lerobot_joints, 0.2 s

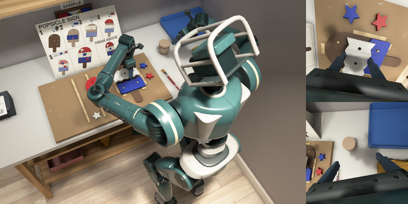R joints 59 57 -42 122 -117 96 45, 479 -256 160, 50 5 -87, 9 -100 0, 110. L joints 77 21 -72 84 -104 102 -40, 504 79 72, -1 1 -100, -98 18 1, 66. Torso joints 363. Base. Camera -318 565 1158, 44 -36 -82, -59 -81 4
{"right_j1.pos": 58.9, "right_j2.pos": 56.8, "right_j3.pos": -41.7, "right_j4.pos": 121.8, "right_j5.pos": -116.6, "right_j6.pos": 96.3, "right_j7.pos": 45.0, "right_grip.pos": 100, "left_j1.pos": 76.8, "left_j2.pos": 21.3, "left_j3.pos": -72.3, "left_j4.pos": 84.4, "left_j5.pos": -103.6, "left_j6.pos": 101.7, "left_j7.pos": -40.3, "left_grip.pos": 60, "t1.pos": 362.8, "forward.pos": 0.0, "left.pos": 0.0, "turn_left.pos": 0.0}

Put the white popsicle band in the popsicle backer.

{"right_j1.pos": 58.8, "right_j2.pos": 56.9, "right_j3.pos": -41.7, "right_j4.pos": 121.9, "right_j5.pos": -116.6, "right_j6.pos": 96.2, "right_j7.pos": 45.0, "right_grip.pos": 100, "left_j1.pos": 76.5, "left_j2.pos": 19.9, "left_j3.pos": -73.0, "left_j4.pos": 83.4, "left_j5.pos": -104.7, "left_j6.pos": 100.7, "left_j7.pos": -39.6, "left_grip.pos": 51, "t1.pos": 362.9, "forward.pos": 0.0, "left.pos": 0.2, "turn_left.pos": 0.0}
